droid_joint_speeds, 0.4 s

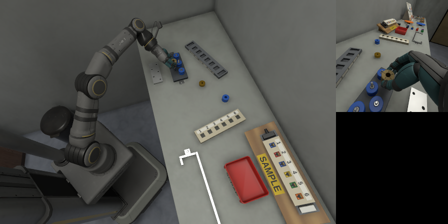R joints -24 49 -16 49 -37 91 150, 608 5 878, 48 -31 -82, -54 -84 0, 23, tips 13 18 105, 18 54 106, 4 54 105. Torso joints 360. Base. Camera 211 -415 1536, 25 36 -90, 66 -75 -12

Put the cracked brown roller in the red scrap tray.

[0.09, -0.23, -0.06, 0.22, -0.02, -0.06, -0.09, 0.90, 0.000, 0.000, 0.000, 0.000, 0.000, 0.000, 0.000, 0.000, 0.000, 0.000, 0.000, 0.000, 0.000]
